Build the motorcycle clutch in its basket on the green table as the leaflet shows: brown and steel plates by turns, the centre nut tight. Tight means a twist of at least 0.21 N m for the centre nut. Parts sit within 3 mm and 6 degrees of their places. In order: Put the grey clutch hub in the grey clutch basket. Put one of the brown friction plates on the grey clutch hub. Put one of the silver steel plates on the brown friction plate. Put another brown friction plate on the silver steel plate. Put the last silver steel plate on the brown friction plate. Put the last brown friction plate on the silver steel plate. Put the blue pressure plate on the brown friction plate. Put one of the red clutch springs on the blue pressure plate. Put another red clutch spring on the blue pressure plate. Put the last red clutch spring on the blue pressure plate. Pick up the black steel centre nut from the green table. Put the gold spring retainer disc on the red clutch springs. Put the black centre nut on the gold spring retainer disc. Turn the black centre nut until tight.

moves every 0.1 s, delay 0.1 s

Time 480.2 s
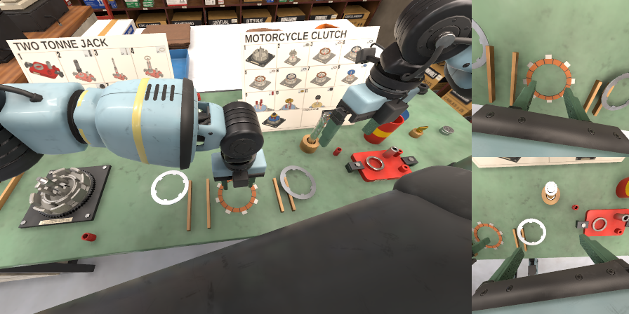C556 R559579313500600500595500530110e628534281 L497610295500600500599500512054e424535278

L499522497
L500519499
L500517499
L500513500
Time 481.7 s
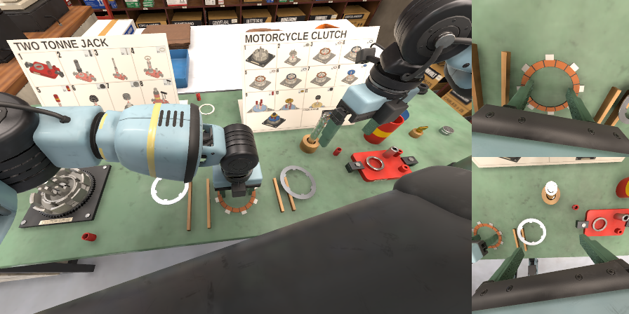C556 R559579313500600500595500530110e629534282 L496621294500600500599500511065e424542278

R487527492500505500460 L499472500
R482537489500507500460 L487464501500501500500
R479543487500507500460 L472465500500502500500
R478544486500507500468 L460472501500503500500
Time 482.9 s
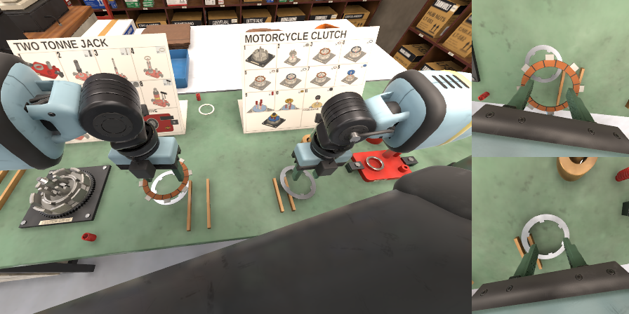C556 R544611304500600500599500511049e619540294 L450597294501600500600499501065e384527257

L446493501500503501500e473497467
L446494501500503501500
L446495500500503500500
L446496500499503500500
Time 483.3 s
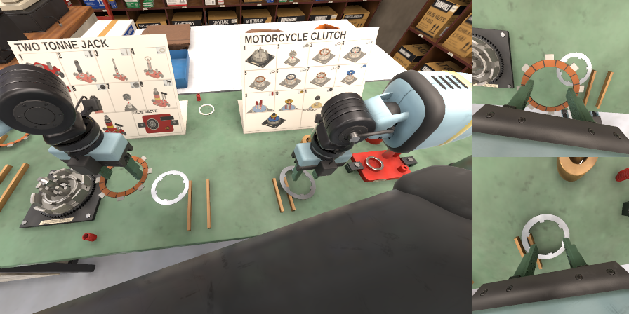C556 R544611304500600500599500512049e619541294 L426594294500600500600500496065e371528242

L446496500499503501500e485502472
L446496500500503501500e487502473
L446497500500503500500e489503475
L447499499500503500500e491503478
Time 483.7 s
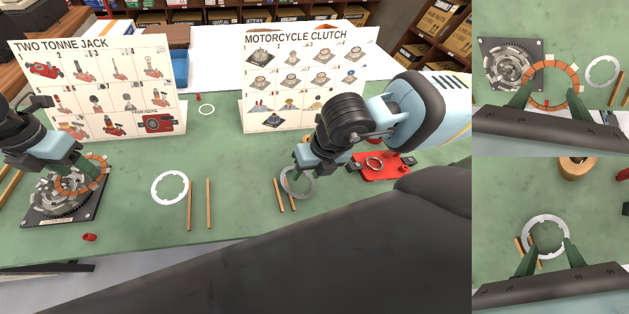C556 R544611304500600500599500512049e619541294 L402592294501600500600499491065e364529228

L450501499500503501500
L460502500500502501500
L471503500500502501500
L485502500
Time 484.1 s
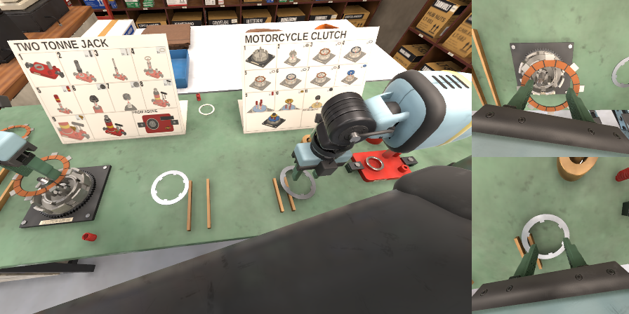C556 R544611304500600500599500512049e619541294 L381592294501600500599499487065e361531220

L495501500
hold
hold
hold
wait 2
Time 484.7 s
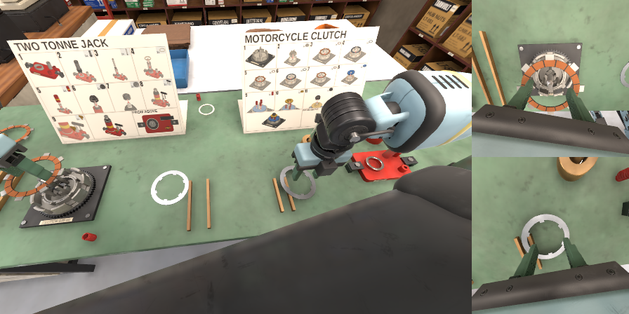C556 R544611304500600500599500512049e619541294 L377593294500600500599500486065e360532220

R499506501499501504500 L501509499
R497513502498501509500 L501520498500499499500
R496515501498501510500 L500527498
R496513500499501509500 L499528499e500507502
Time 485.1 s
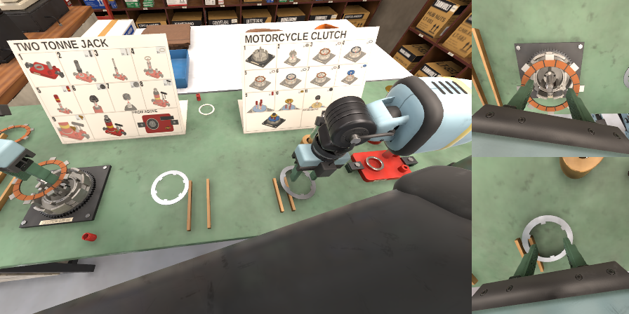C556 R543614304491600498599509511049e621542291 L377599294501600500599499487065e360534220

R496513499500500506500 L500524500
R498512499500500502500 L500517500
R499507500 L500514500
L500512500
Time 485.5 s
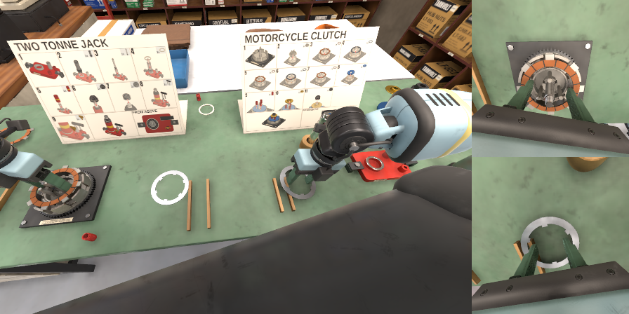C556 R542619304484599498598516510049e623545289 L377608294501600500599499487065e360537221

L500507500
R500503500500500500518 L501503500500500500500
hold
R499503500
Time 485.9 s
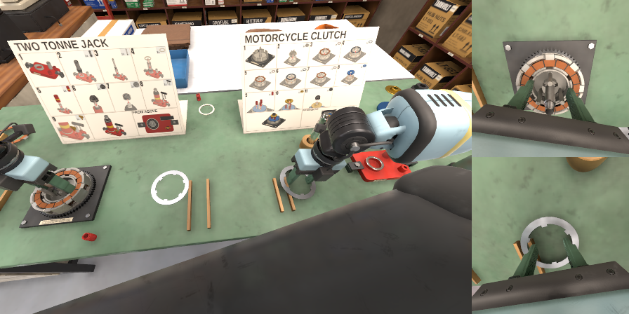C556 R542619304484599498598516510058e623545289 L377611294500600500599500487065e360538221

R498503500499500499500
hold
hold
L500500500500500500490
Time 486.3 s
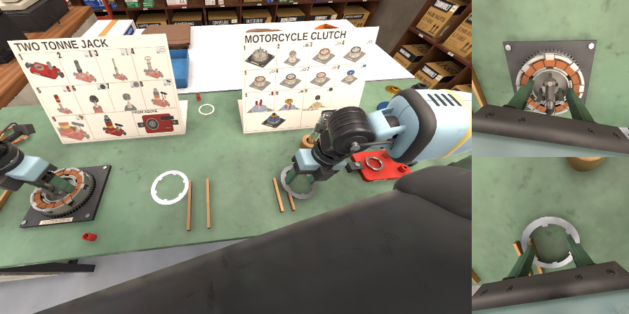C556 R542619304484599498598516510064e623545289 L377611294500600500599500487065e360538221

L500500500500500500490
L500500500500500500496
L500500500500500499503
R498500500500500499500 L500498501
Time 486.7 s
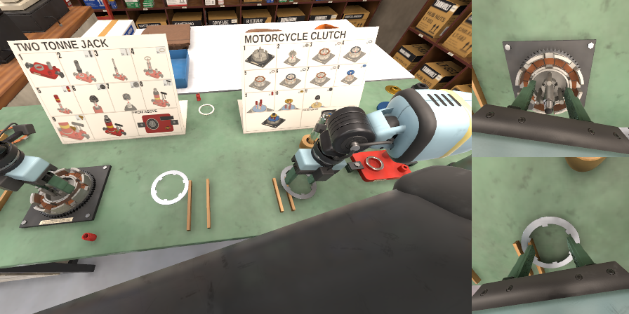C556 R542619304484599498598516510064e623545289 L377611294500600500599500487058e360538221

R495487500500500498500 L499486501
R490472499500500497500 L499471501
R478466495500500497500 L500462500e499486496
R465468491500500496500 L500461501500498500500
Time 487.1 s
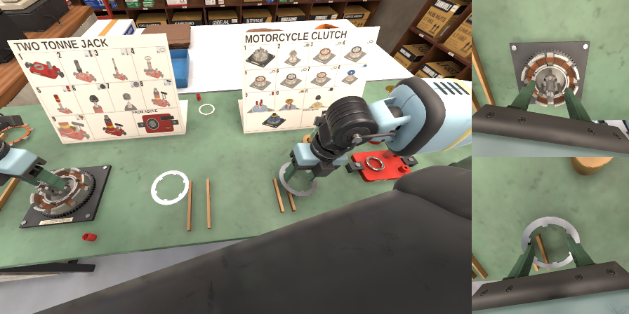C556 R539611303486599498599514510064e621543291 L377602294501600500599499487058e360536220

R456473490501500496500e451482539 L497469508500493500500
R451477489501500496500e445482538 L492481516500487500500e505492512
R450481488500500496500e439485534 L489493522500483500500e507491520
R450484488500500496500 L487501526500482501500e509496524
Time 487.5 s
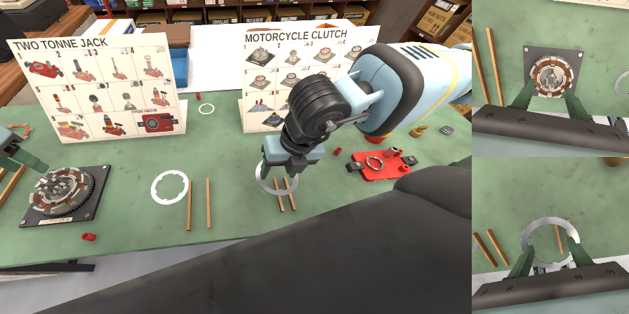C556 R519599299492600499599508510064e602536306 L375590299501600501600499501058e361532221

R451487488500500496500 L486510524499483501500
R452488489500500496500 L486512524500483500500
R461493491500500497500 L487515521500483500500
R472495493 L487515519501484501500
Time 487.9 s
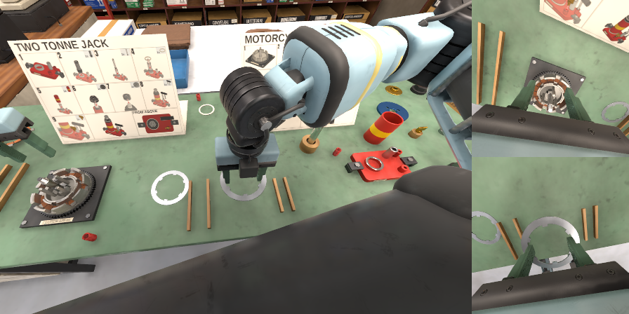C556 R498594294499600499600501510064e574531316 L369595309501600499596499528058e365532232

R486498496500500500500 L490512515501487501500
R496500499 L493507510500491500500
L496504505500495500500
R500500500
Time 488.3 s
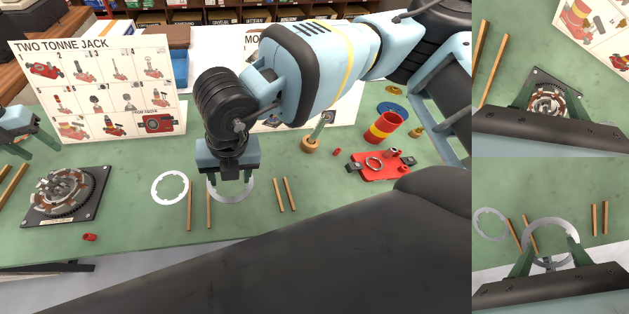C556 R492594292500600499600500510064e564530317 L365599315501600499590500544058e368535239

hold
hold
B500501500
B501503499
B502507498
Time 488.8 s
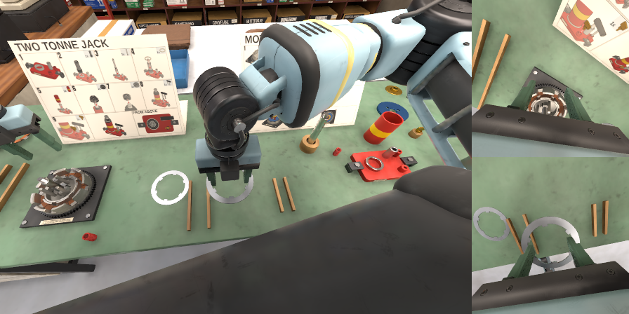C556 R492594292500600499600500510064e564530317 L364599315501600500589500545058e368535239

B502511497
B503514496
B504517495
B504520494
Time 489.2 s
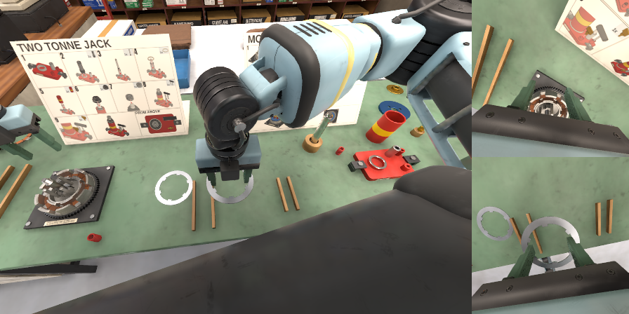C556 R492594292500600499600500510064e564530317 L364599315500600500589500545058e368535239

B505523493
B506526493
B506529492
B506531491
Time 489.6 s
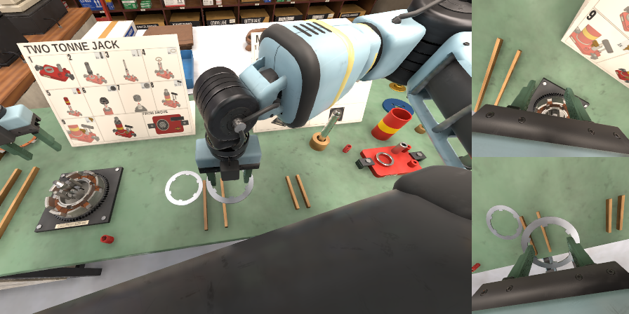C556 R492594292500600499600500510064e564530317 L364599315500600500589500545058e368535239

B507532491
B508534491
B508536490
B508537489
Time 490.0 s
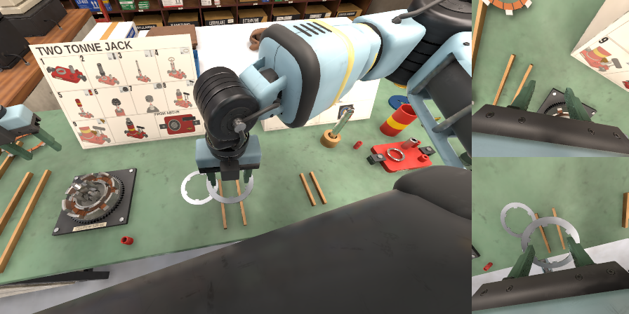C556 R492594292500600499600500510064e564530317 L364599315500600500589500545058e368535239

B508538489
B509538489
B509538489
B508537489
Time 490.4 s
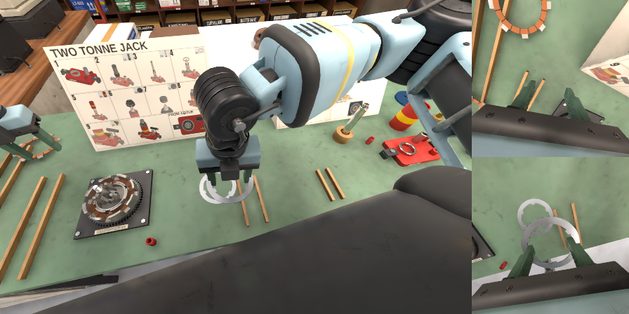C556 R492594292500600499600500510064e564530317 L364599315501600500589500545058e368535239

B508537490
B508536490
B508535490
B507534490
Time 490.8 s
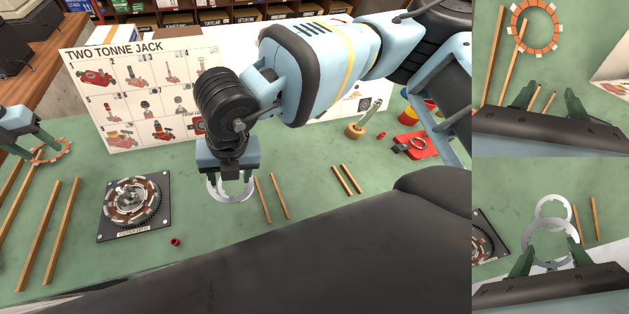C556 R492594292500600499600500510064e564530317 L364599315501600500589500545058e368535239

B507532491
B507529492
B506527492
B505524493
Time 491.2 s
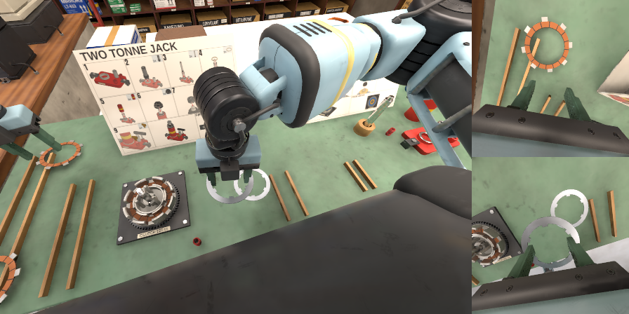C556 R492594292500600499600500510064e565530317 L365599315501600500589500545058e369535239

B505522494
B504519495
B503515495
B502512496
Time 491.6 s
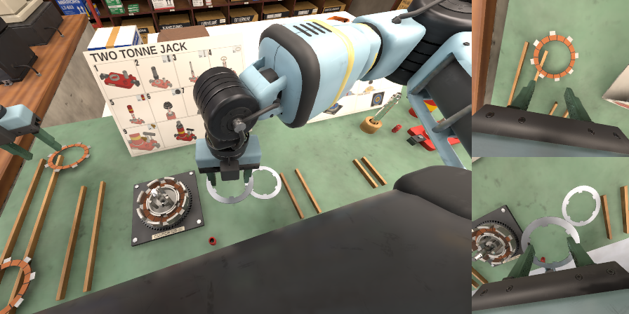C556 R492594292500600499600500510064e565530317 L365599315501600500589500545058e369535239

B502508498
B501505499
hold
hold
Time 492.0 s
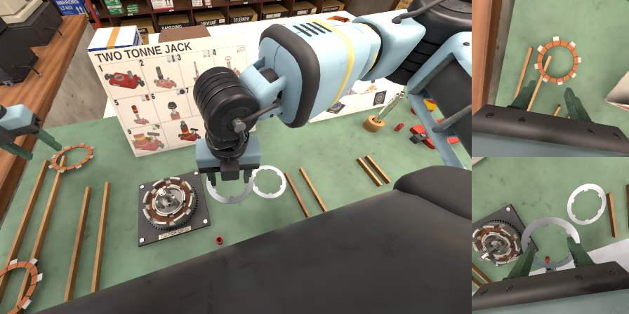C556 R492594292500600499600500510064e565530317 L365599315501600500589500545058e369535239

R488499498500498500500 L502501486500500500496
R473499497500496500500 L502503470
R461499496500495500500 L501503458
R456498495501495500500 L502501453
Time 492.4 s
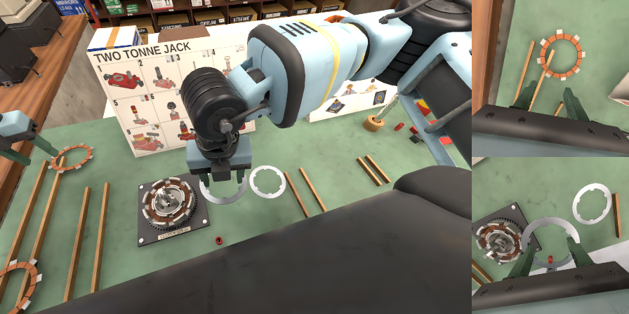C556 R484593292500600499599500514064e554531317 L365600306500600500589500545054e363535228

R454498495501494500500 L503498451e484498452
R454498496500493501500 L504498449e487498451
R456498496500494501500 L504498449
R459499496501495501500 L504499449
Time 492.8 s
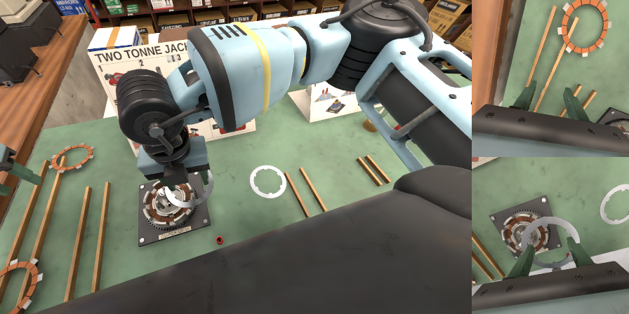C556 R464593290500600499597500523064e534532313 L367600285500600500589500545054e357536206

R467499496501496500500 L505500449
R477499498500497500500 L506502449
R488500499500498501500 L506505450
L506509451
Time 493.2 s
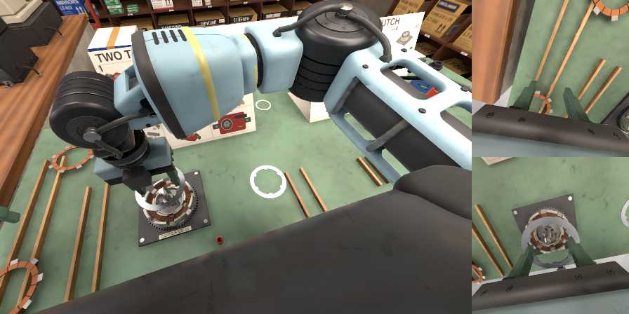C556 R452592288501600500596499528064e525532310 L369600265500600500589500545054e357539189

L506514454499500500500
L505518458
L503519468e512510469
Re501496500 L502516479
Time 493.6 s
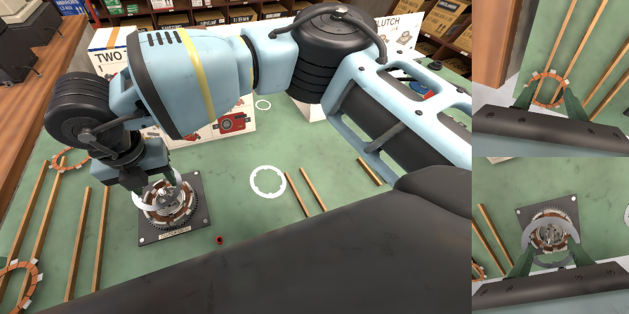C556 R451593288500600500596500529064e525533309 L371606245500600500589500545054e361543169

L501509491
L500504497
hold
L500500500
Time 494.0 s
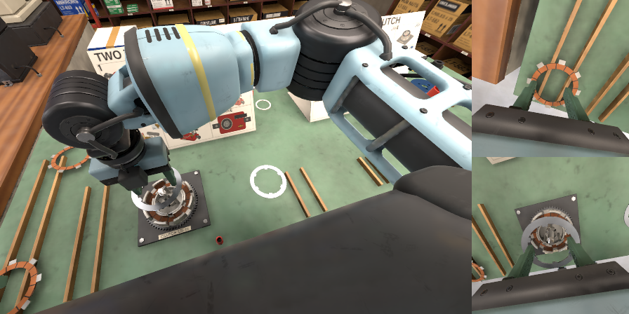C556 R451592288500600500596500529064e525531309 L372610239500600500589500545054e363545163

hold
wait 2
R501510498 L507509499
R502520497 L513517497
R501527498 L509519498
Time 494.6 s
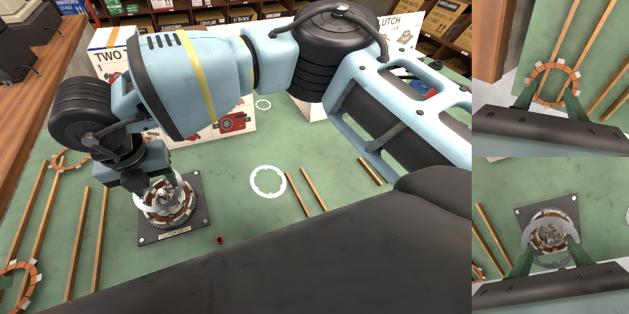C556 R451595288500600500596500529064e525532309 L374613238500600500589500545054e363545163

R500529499500499501500 L503516499
R500525500 L500509500
R500519500 L500503500
R500515500
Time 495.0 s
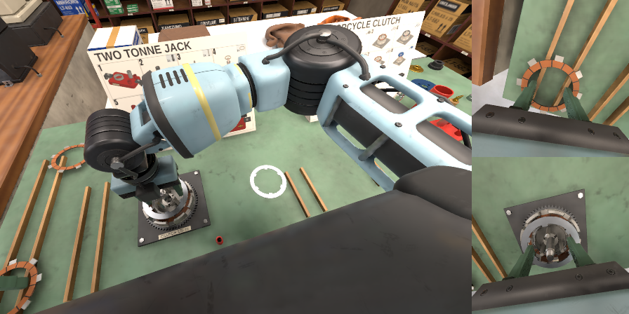C556 R451606287499600500596501530064e524539310 L375617238500600500589500545053e363545165

R500512500 L500503500500500501515
hold
R500502500
hold
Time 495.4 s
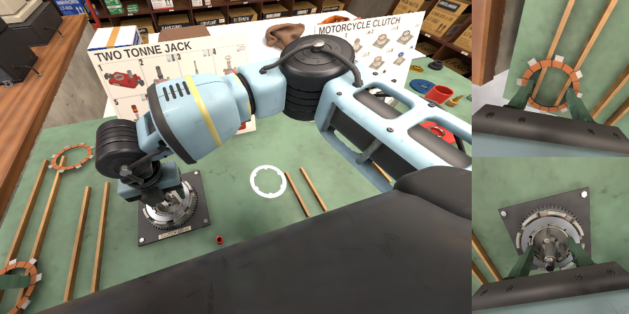C556 R451610287499600500596501530064e524541310 L375617238499600501589500545064e363545164

hold
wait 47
R500500500500500500492
hold
hold
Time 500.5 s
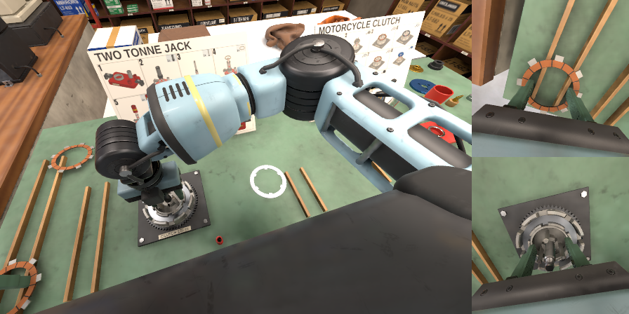C556 R451610287499600500596501530056e524541310 L375617238500600501589500545064e363545164

hold
R499492501 L501495500
R499478501 L501480500
R500465501500500500503 L505465504500501500500
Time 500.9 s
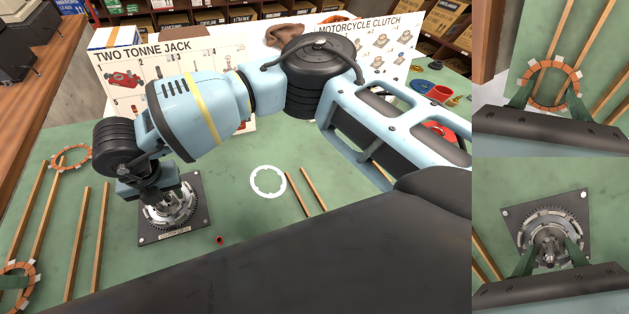C556 R451606287499600500596501530056e524539309 L376613238500600500589500545064e363545163

R500459500 L513457509
R509463503500501500500 L523459516500502500500
R526472507500503499500 L532467522500503500500
R540485511499505499500e537487512 L539476526
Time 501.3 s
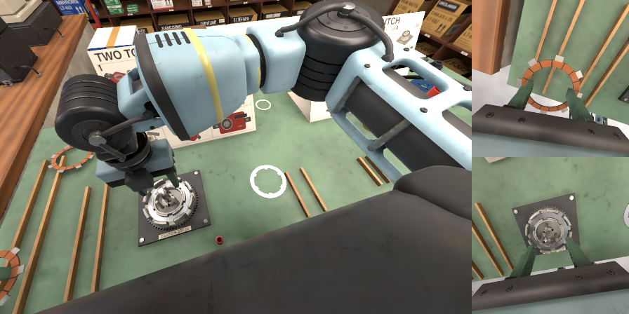C556 R454591288499600500596501528059e527532310 L383598243499600501591500542064e362543167

R547499514499505500500 L543484529499502499500
R550509514500505500491e528501508 L544490530500503499500e492481558
R551514513500505499500 L544494530500503500500
R551515513500504500500 L544496529500502500500
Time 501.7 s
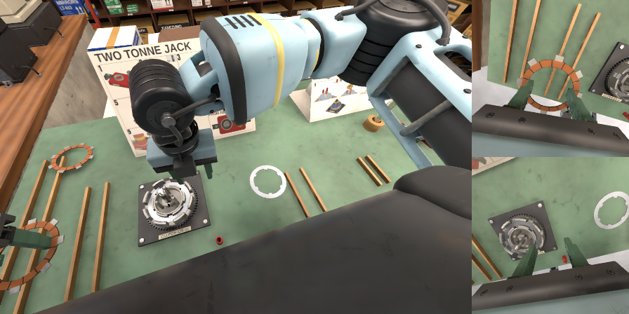C556 R475592294500600501598500521050e545530315 L401592255499600500592501539064e357537190

R550517514500504500500 L546499529500502499500
R549517514500505500500 L545500530501503499500
R549519513499505499500 L544501529e520486560
R547520512499505499500e549508492 L545502529501502500500
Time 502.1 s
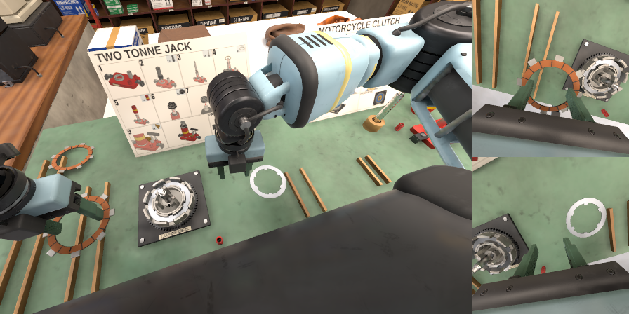C556 R497599300499600500599501514050e569534317 L421591268500600500593500536064e360531218

R545520512500505500500e546508488 L545502529501503500500
R539518511501504500500e540509487 L544502528500503499500
R529517508500503499500e530508490 L543502528500502499500
R518512504e517507494 L537503524500502500500
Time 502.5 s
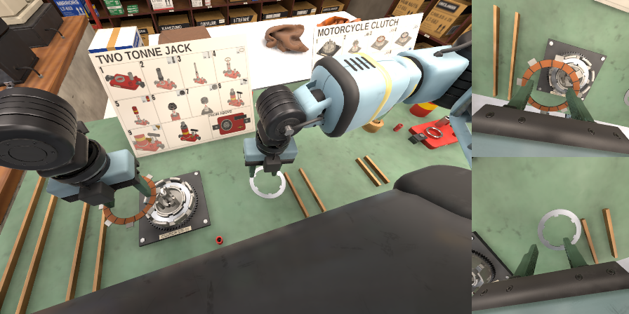C556 R515609305499600500600501507050e589539312 L440593281500600500595501532064e372527243

R507504502e506501498 L528501519
L517500512501501499500
L507500504
hold
